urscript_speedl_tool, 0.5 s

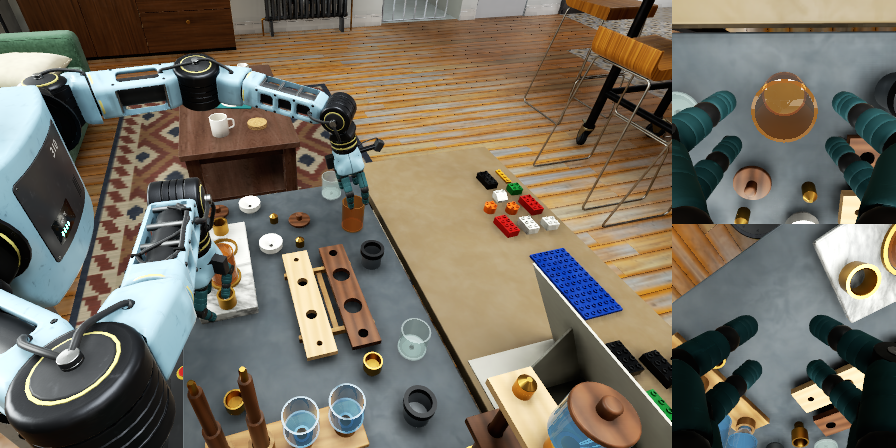R -211 581 444, 0 100 0, 27 0 96, 34, tips 19 -25 131, 19 25 131, -19 25 131, -19 -25 131. L 55 616 813, 19 98 5, 25 0 -97, 64, tips 19 40 131, 19 -40 131, -19 -40 131, -19 40 131. Base. Camera 731, 1 67 75, 100 -2 0

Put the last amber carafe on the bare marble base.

speedl(in_tool([0.000, 0.001, 0.001, 0.00, 0.00, 0.00]), a=5) # right
rq_move(174) # right
set_thumb([0.000, 0.000, 0.000]) # right
set_index([0.000, 0.000, 0.000]) # right
set_middle([0.000, 0.000, 0.000]) # right
set_ring([0.000, 0.000, 0.000]) # right
speedl(in_tool([0.001, 0.000, 0.002, 0.00, 0.00, 0.00]), a=5) # left
rq_move(108) # left
set_thumb([0.000, 0.000, 0.000]) # left
set_index([0.000, 0.000, 0.000]) # left
set_middle([0.000, 0.000, 0.000]) # left
set_ring([0.000, 0.000, 0.000]) # left
set_base([0.000, 0.000, 0.000])
